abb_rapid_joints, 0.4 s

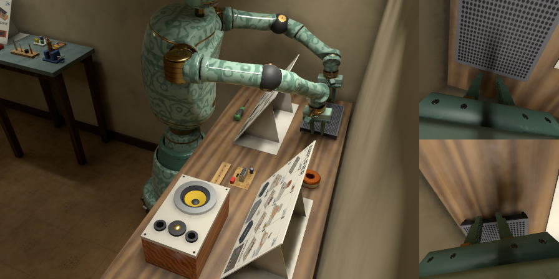R joints 101 -1 -128 55 -85 55 138, 620 -8 38, 19 13 -97, -97 19 -16, 30. L joints 99 23 -125 46 -84 66 -97, 667 278 41, 13 -2 -99, -98 14 -13, 30. Torso joints 272. Base. Camera 471 -1319 963, -19 76 -62, 97 25 0
T_ROB_R: MoveAbsJ [100.6,-1.0,-127.6,55.4,-85.3,55.4,138.3], vmax, fine, tool0;
T_ROB_R: g_MoveTo 30.1;
T_ROB_L: MoveAbsJ [98.5,22.5,-125.2,46.3,-84.2,65.9,-97.2], vmax, fine, tool0;
T_ROB_L: g_MoveTo 30.3;
Set_torso [271.8];
Set_base [0.0,0.0,0.0];

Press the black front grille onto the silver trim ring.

T_ROB_R: MoveAbsJ [98.5,-1.8,-126.9,53.0,-86.4,55.2,138.0], vmax, fine, tool0;
T_ROB_L: MoveAbsJ [96.7,21.5,-124.8,44.5,-84.0,65.0,-97.2], vmax, fine, tool0;
